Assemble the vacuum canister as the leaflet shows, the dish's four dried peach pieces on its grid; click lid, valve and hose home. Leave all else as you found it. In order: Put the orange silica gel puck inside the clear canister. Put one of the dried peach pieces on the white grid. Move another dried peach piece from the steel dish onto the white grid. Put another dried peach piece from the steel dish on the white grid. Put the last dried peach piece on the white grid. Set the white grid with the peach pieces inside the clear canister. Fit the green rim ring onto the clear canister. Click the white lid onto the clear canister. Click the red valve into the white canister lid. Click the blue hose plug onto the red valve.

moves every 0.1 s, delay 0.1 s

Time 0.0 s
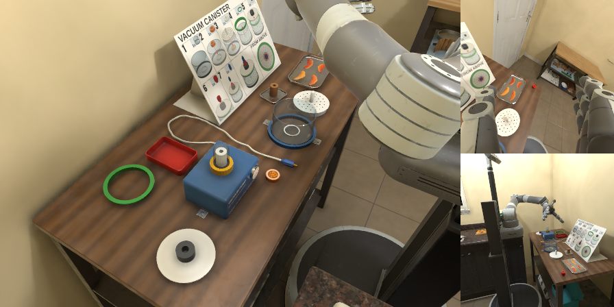C548 R570608479541547578589461476152t500408676i530590678m500590678r470590678e555569328

hold
B495500500
B482500500
B467500500
B459500500
B460500500
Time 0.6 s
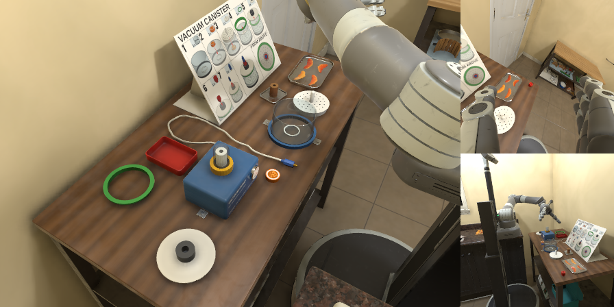C548 R580608472542547578589461476152t500408676i530590678m500590678r470590678e566569321

B471500500
B487500500
hold
hold
hold
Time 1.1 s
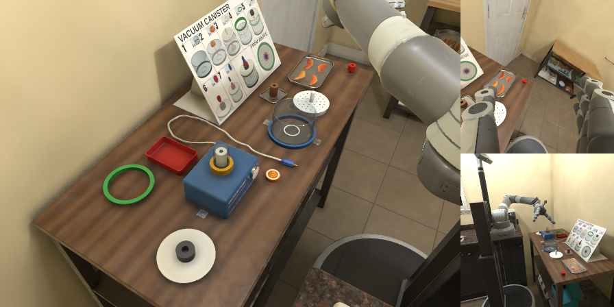C548 R586608469541547578589461476152t500408676i530590678m500590678r470590678e572569317

hold
hold
hold
R490507494497496501500
R479515488494491501500
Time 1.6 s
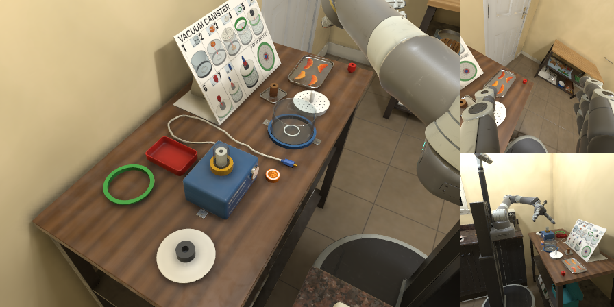C548 R585610468539549578590461479152t500408676i530590678m500590678r470590678e574567317

R470522481491487502500
R463527476489484503500
R459529472488483503500
R458530468487482502500e529461504
R458530464487483502500e528460509
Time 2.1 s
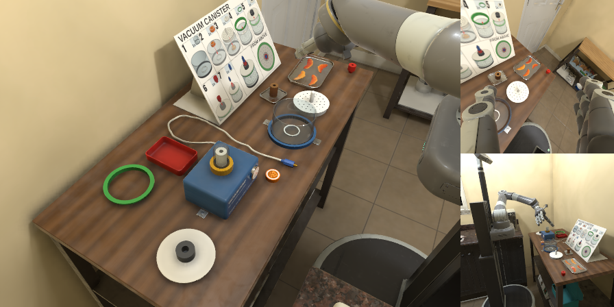C548 R564625454515565575592463514152t500408676i530590678m500590678r470590678e588552314

R461529462486484502500e525463512
R464529459486484502500e522465515
R467529456486484502500e520465519
R472529453486484502500e518466523
R476529452486485501500e514467527
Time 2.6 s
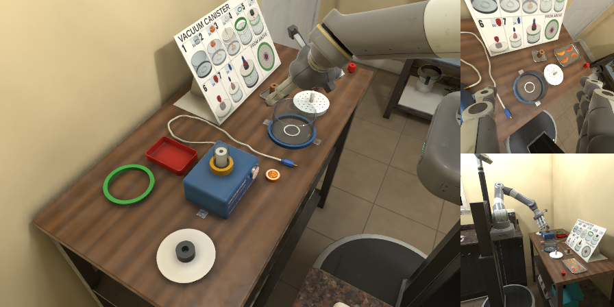C548 R544641430493582557583473548152t500408676i530590678m500590678r470590678e599535321

R479529451486485501500e510469532
R482530450485485500500
R487529451485486500500
R490528454485487500500
R494526460486489499500
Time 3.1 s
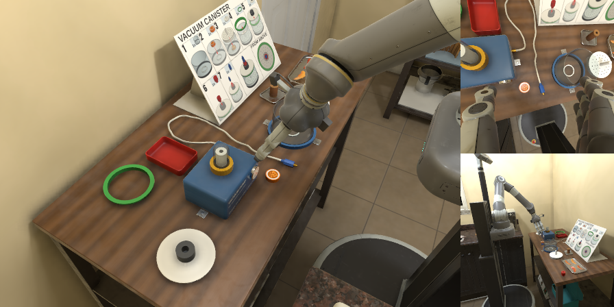C548 R535658402481593531567489573152t500408676i530590678m500590678r470590678e600522338

R496522466488490499500
R497518473490492499500
R498513479492494499500
R499507489495496500500
hold
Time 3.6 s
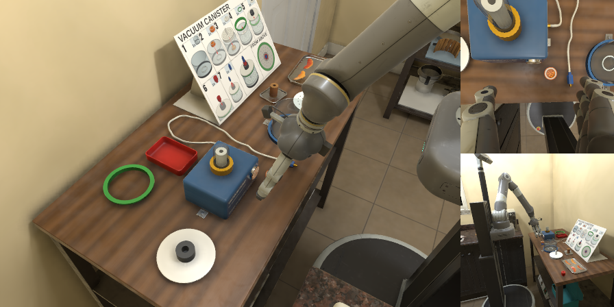C548 R533667388480597514556500583152t500408676i530590678m500590678r470590678e595518351

hold
hold
Rt500491495i500501498m500508496r500501498
Rt500485491i500493502m500509496r500498500
Rt500481488i500484505r500497500
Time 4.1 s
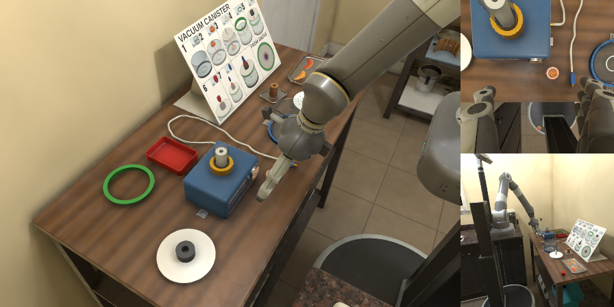C548 R533667389480597514556500583152t500401672i530589678m500596676r470590677e595518353

Ri500484505r500494501
Rt500492494i500483504
Ri500483503r500495501
Ri500483503r500494501
Ri500483502
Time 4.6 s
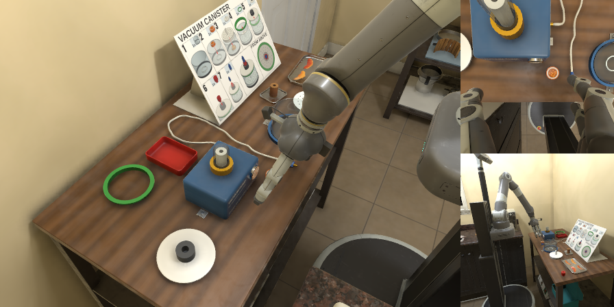C548 R533667389480597514556500583152t500388663i530562685m500599674r470582679e595518353

Ri500486501r500495500
Ri500491500r500495500
Ri500494499r500495500
Ri500495499r500495500
Rt500510508i500506498r500495500
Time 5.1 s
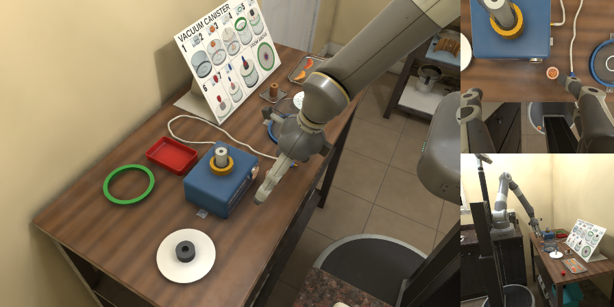C548 R533667389480597514556500583152t500387663i530546685m500599674r470573679e595518353

Rt500505504i500495498r500495499
Rt500498499r500495500
Rt500494495i500491498r500495499
Rt500495496i500493498
Ri500494498
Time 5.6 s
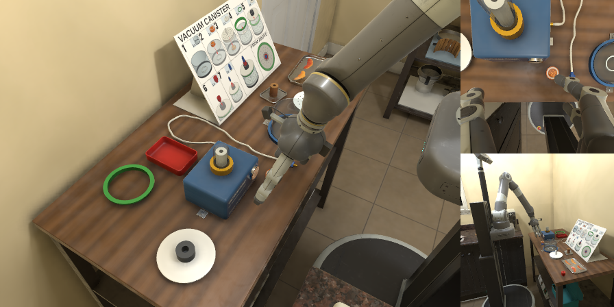C548 R533667389480597514556500583152t500388664i530540682m500599674r470565678e595518353

Ri500494498
Ri500494498
Ri500495498
hold
Ri500498499
hold
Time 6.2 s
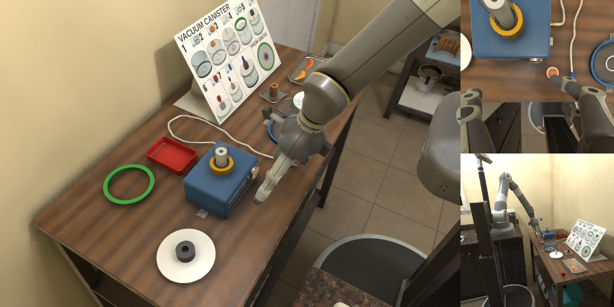C548 R533667389480597514556500583152t500387663i530531678m500599674r470565678e595518353

hold
R501502500499496498500
R502505501499492497500
R501507502499488496500
R502508502499486495500
R503509502499485495500
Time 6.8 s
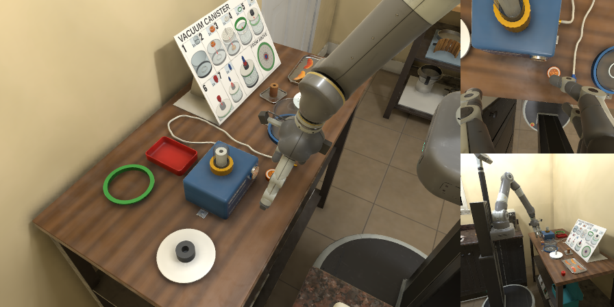C548 R534670389484598509541498591152t500387663i530531678m500599674r470565678e591518358

R503509502498484495500
R502509502498485494500
R502509502498485494500
R502509501498484495500
R503509502499484495500
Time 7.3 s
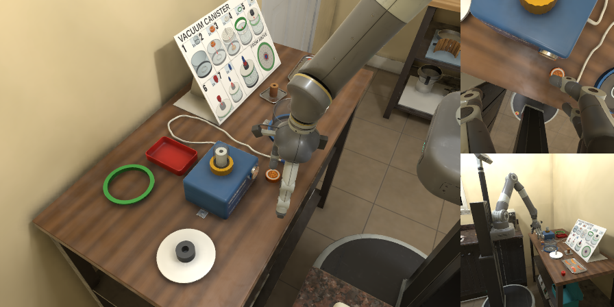C548 R535675390492600503512498599152t500387663i530531678m500599674r470565678e584520366

R503508503499486495500
R502508502499487495500
R501513501499490496500
R501517501499493498500
R501518500499496499500
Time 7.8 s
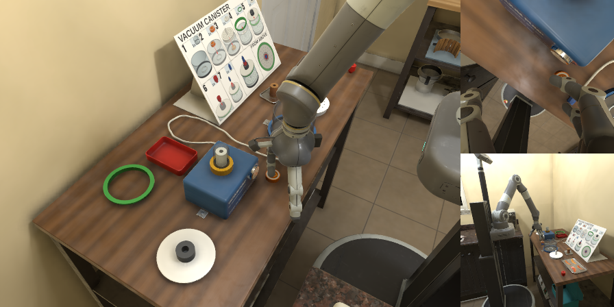C548 R537682390500600500489500599152t500387663i530531678m500599674r470565678e577525369

R500515500
R500509500
hold
hold
hold
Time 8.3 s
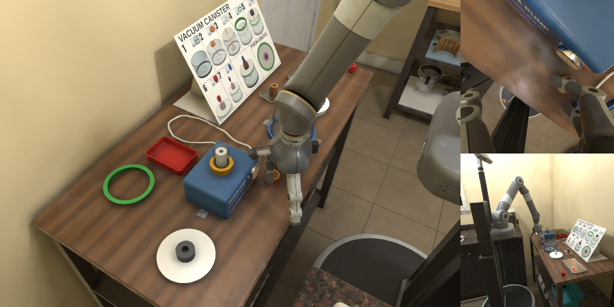C548 R537686390500600500488500599152t500387663i530531678m500599674r470565678e574528371

hold
R500501500
R501502500
R500503500
R500504500
R500504500
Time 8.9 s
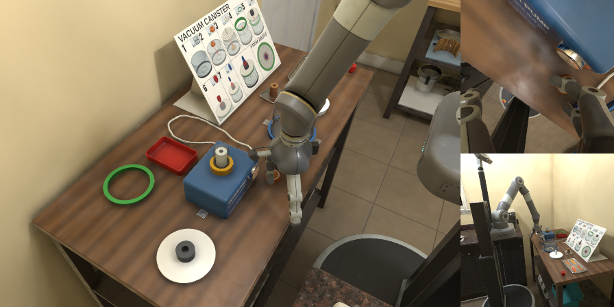C548 R537688390500600500488500599152t500387663i530531678m500599674r470565678e573529371

R500503500
R500503500
R500503501
R500503501
R500503500
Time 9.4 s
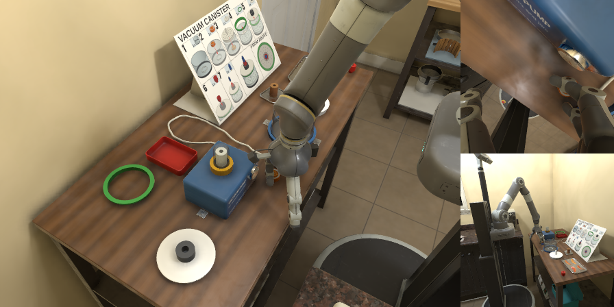C548 R537690391500600500488500599152t500387663i530531678m500599674r470565678e571530372

R501503499
R501504499
R500500500500500500500
Rr500499500
hold
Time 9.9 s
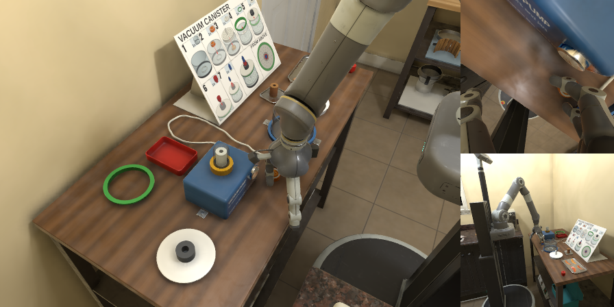C548 R537690391499600501488499599152t500387663i530531678m500599674r470565678e571530371

hold
hold
Ri500501500
hold
R501500499
R502500498
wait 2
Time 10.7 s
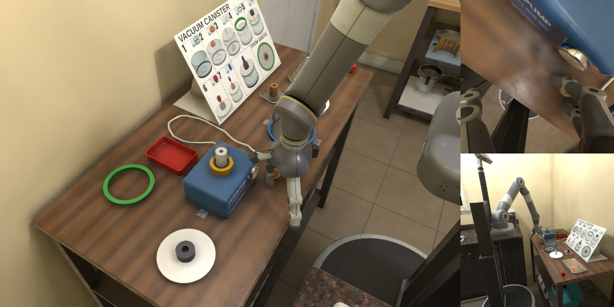C548 R537690390499600500488500599152t500387663i530531678m500599674r470564678e571530371

Ri500499500
hold
Ri500503500m500498501
Ri500512500m500496501
Rm500491503
Ri500512500m500491503
Ri500513500m500491503
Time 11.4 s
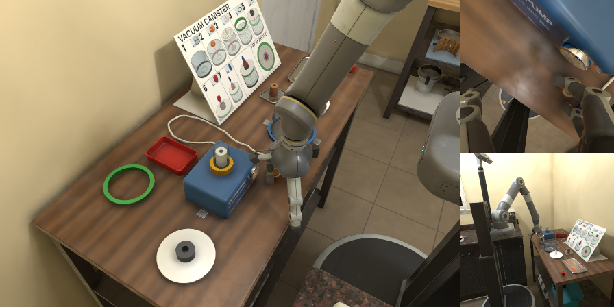C548 R537690390499600500488500599152t500387663i530540678m500593676r470564678e571530371

Ri500513500m500487504
Rm500486505
R500501500499500499500i500511501
Ri500509502m500486505
Ri500507502
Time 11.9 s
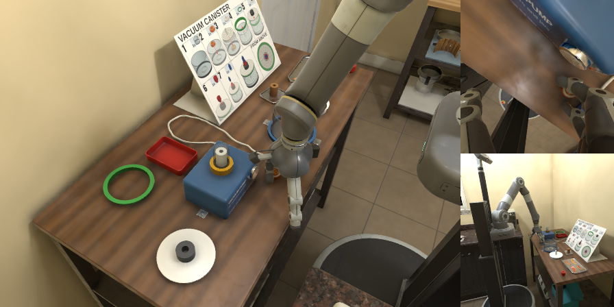C548 R537689390500600500488500599152t500387663i530542677m500592676r470564678e572529371

Ri500505502
hold
hold
R501490500
R502477503
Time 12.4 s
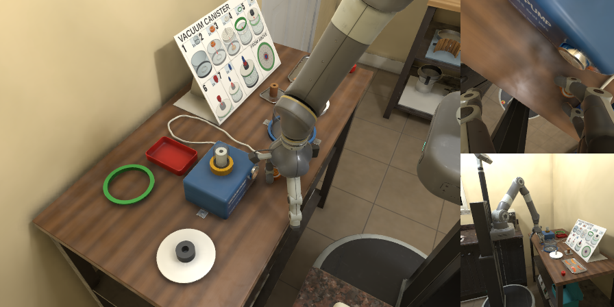C548 R537688390500600500488500599152t500387663i530540679m500588678r470564678e573528371

R505467512i500502499
R508462522i500504499
R511460531i500507499
R513461536i500512500
R515464540i500515501
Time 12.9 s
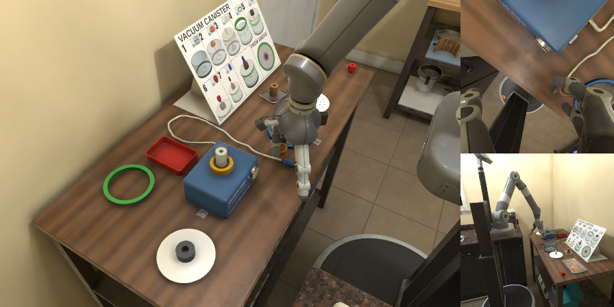C548 R542667403499600499488500599152t500387663i530538677m500586679r470564678e589516375

R517470544i500515501
R517481545
R516492544
R514501539
R512506533
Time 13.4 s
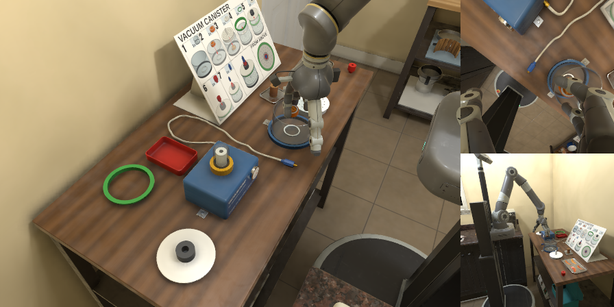C548 R551659428500600499488501599152t500387663i530540677m500589678r470564678e596512385

R510508526
R508507520
R504504511
R501501504
hold
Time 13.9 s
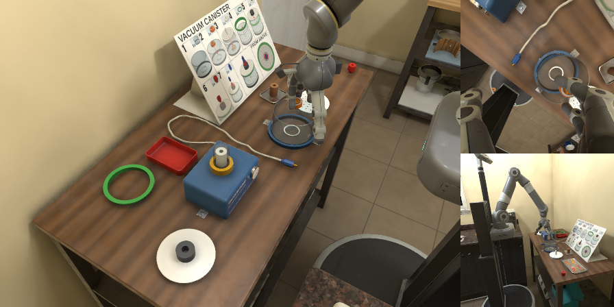C548 R554661435500600499488501599152t500387663i530540677m500589678r470564678e593514390

hold
R502513499
R503526499
R502531500
R501531500
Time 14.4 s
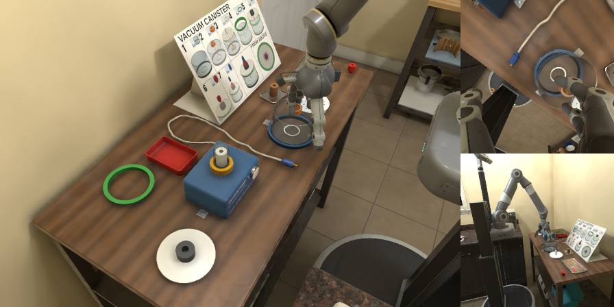C548 R555672435501600499488501599152t500387663i530540677m500589678r470564678e587518393

R501530500500500500500
R500529500
R500524500
R501519500
R501513500
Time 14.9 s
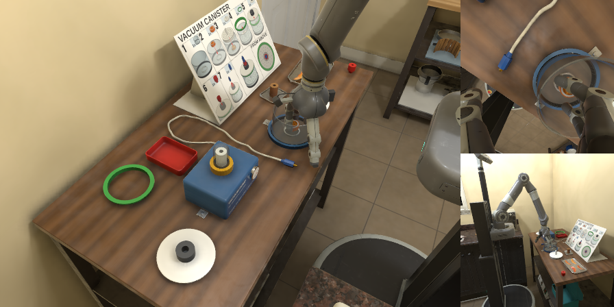C548 R555685435501600499488501599152t500387663i530540677m500589678r470564678e577526401

R500509500
R500504500
hold
hold
hold
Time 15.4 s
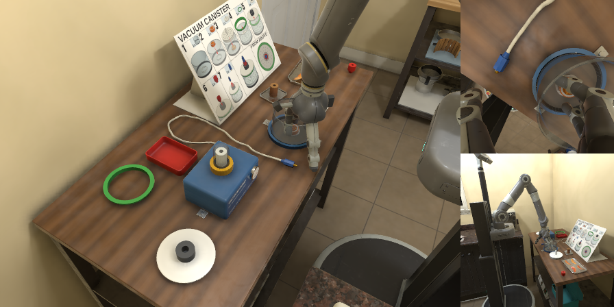C548 R555688435501600500488501599152t500387663i530540677m500589678r470564678e576528402

Ri500493502m500510496
Rm500515493
Rm500516492
Rm500505497
Rm500497502
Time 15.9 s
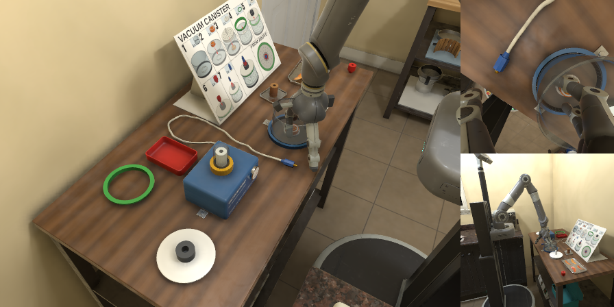C548 R555688435501600499488501599152t500387663i530534679m500603671r470564678e576528402

Rm500494504
hold
hold
hold
R500492500
R500482500
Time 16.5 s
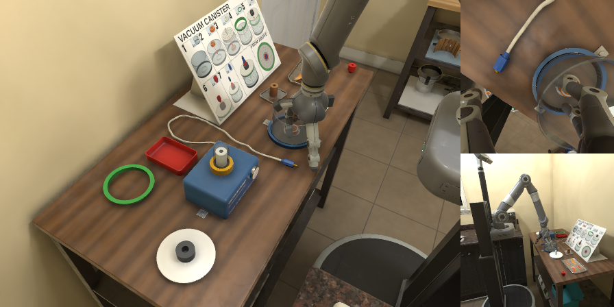C548 R555687435501600499488501599152t500387663i530534679m500597675r470564678e577527401

R500471500
R500465500
R500461500
R500461503500502499500
R501470515499513499500
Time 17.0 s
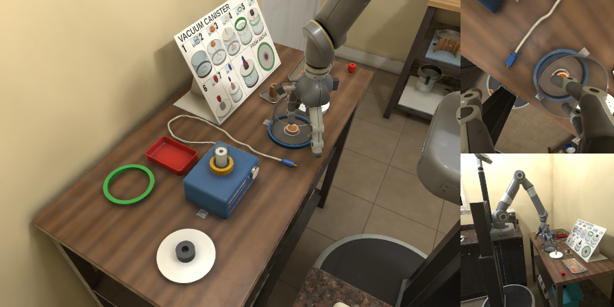C548 R555669435500600500488500599152t500387663i530533679m500597675r470564678e589516392

R502481529497525500500e500500502
R503492540497532500500
R504500544497536500500
R505503544497537501500
R505503545497537502500
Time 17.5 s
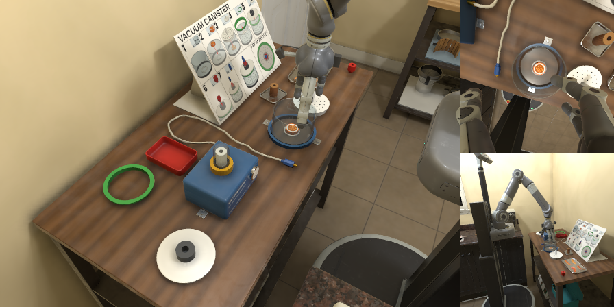C548 R556663453498600495542505591152t500387663i530533679m500597675r470564678e584520398

R505503545498537503500
R506503544499537503500
R505503543499536503500
R505502543499536503500
R505502544500537503500
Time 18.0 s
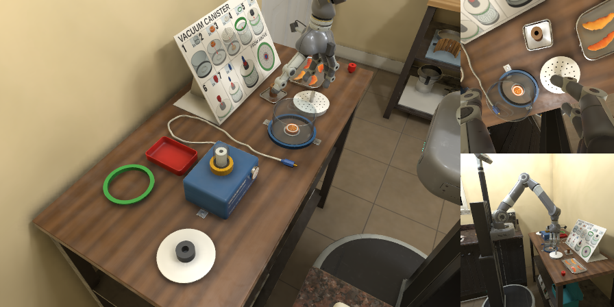C548 R559664477490599495590512541152t500387663i530533679m500597675r470564678e576530410

R505503543500536504500
R505503540501534504500
R504502537502531503500
R503502532502527503500
R503502527502524502500
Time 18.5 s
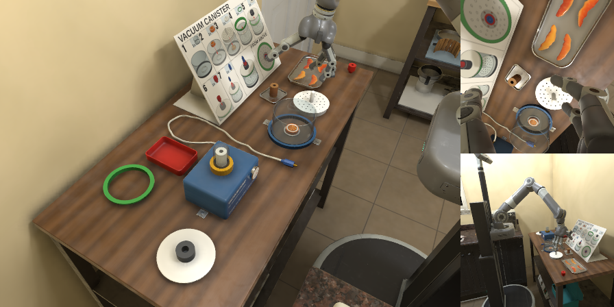C548 R561666500483598504596517477152t500387663i530533679m500597675r470564678e571539418

R502501522501519502500
R501501516501514502500
R501501509501508501500
R501500503
R501499500501500500500
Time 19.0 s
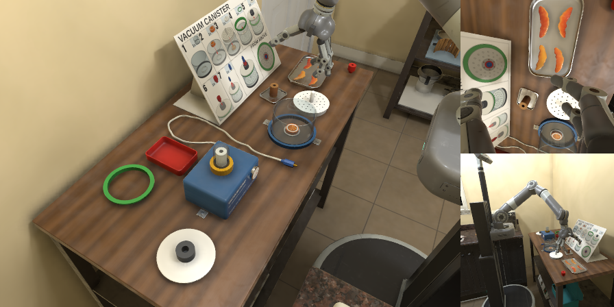C548 R562666509482598510585520452152t500387663i530533679m500597675r470564678e568544421

hold
R500500500t500515509i500490500m500493503r500488500
Rt500522513i500493502m500495502r500484501
Rt500523512i500493501m500484506r500490502
Rt500523510i500491500m500484505r500492502
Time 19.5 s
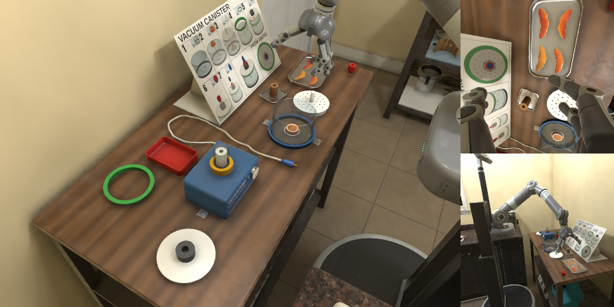C548 R562666509482598510585521452152t500401672i530527680m500592677r470552679e568543420

Rt500517506i500490499m500483505r500491502
Rt500514504i500489499m500483504r500490501
Rt500511502i500490498m500483503r500489501
Rt500511502m500483503r500489501
Rt500512501m500483502r500489500
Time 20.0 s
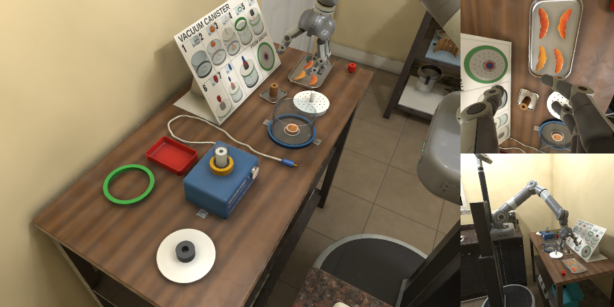C548 R562666509482598510585521452118t500424680i530513678m500565684r470539681e568543420

Rt500512500i500499500m500483501r500488499
Rt500511500m500483500r500488499
Rt500511499m500483499r500489499
Rt500511498m500483498r500489498
R501501501t500510498m500483498r500489498
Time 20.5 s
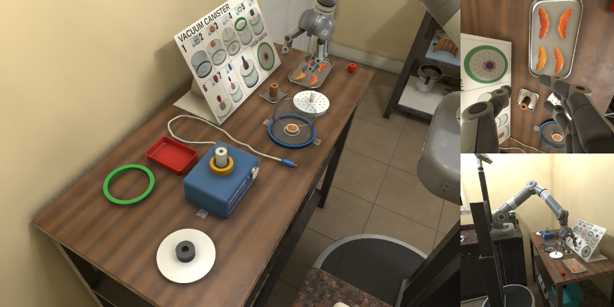C548 R562666509482598510585521452070t500442680i530511678m500536685r470520680e568543420

R505509507t500510497m500484497r500490498
R511518514t500510497m500484496
R516524520m500487496
R516526521m500490496r500499500
R514525517
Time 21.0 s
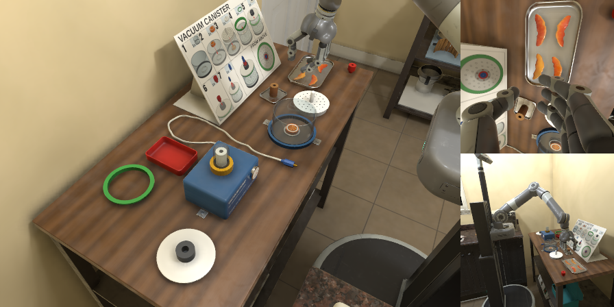C548 R568675516482598510586520452037t500454676i530511678m500515680r470511678e569551431

R510523511
R505520506
R501518502
R500514500
R500509499
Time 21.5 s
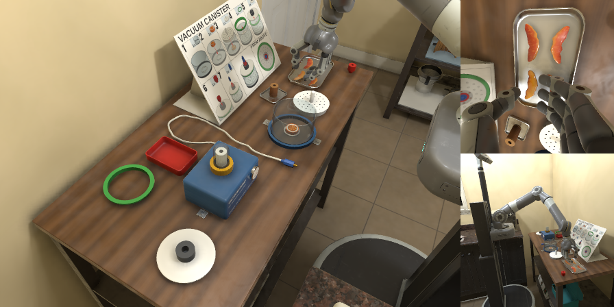C548 R571686520482598510586520452032t500455676i530511678m500511678r470511678e569558437

R500505499
hold
hold
hold
R496499503
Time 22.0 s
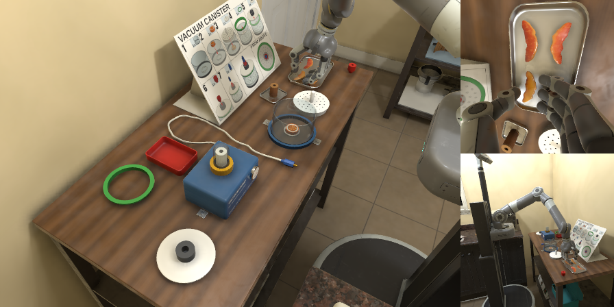C548 R571688520482598510586521452032t500455676i530511678m500511678r470511678e569558437

R492499505e495506498
R490500505
R489501505
R490500505
R491500505
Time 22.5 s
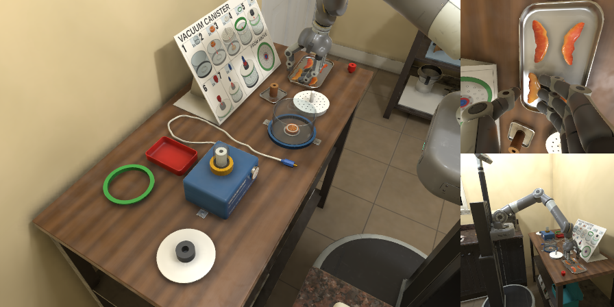C548 R566688523482598510586520452032t500455676i530511678m500511678r470511678e567562437

R491497505501500501500
R492495505501500502500
R493493504502500503500
R494493504502500504500
R494493503503500505500
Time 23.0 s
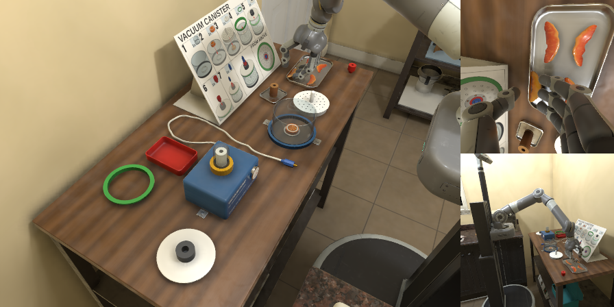C548 R562686525478597512585525453032t500455676i530511678m500511678r470511678e568561437

R495494503503500506500m500499500
R496495502503500507500m500499499
R498496502504500507500
R498497501504500507500
R499498500504500507500m500501501
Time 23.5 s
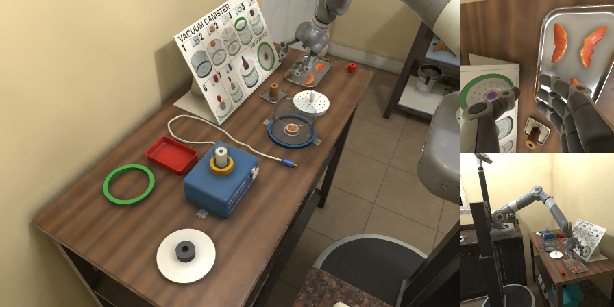C548 R559683527467592519581538455031t500455676i530511678m500510677r470511678e572555439

hold
hold
R500501500
R501503500499500498500
R501506500497500495500
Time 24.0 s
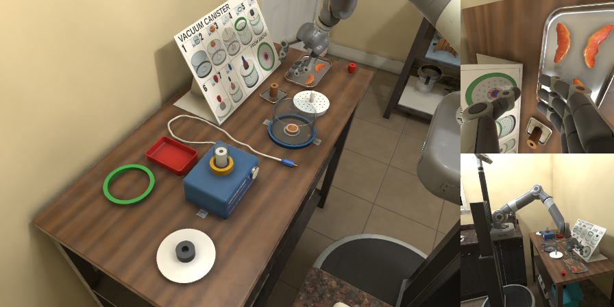C548 R559683527464591520580541456032t500455676i530511678m500511678r470511678e573555440

R500508500496500493500
R499509499495500491500
R499507500494500490500
R500505501496500493500
R500502500499500497500
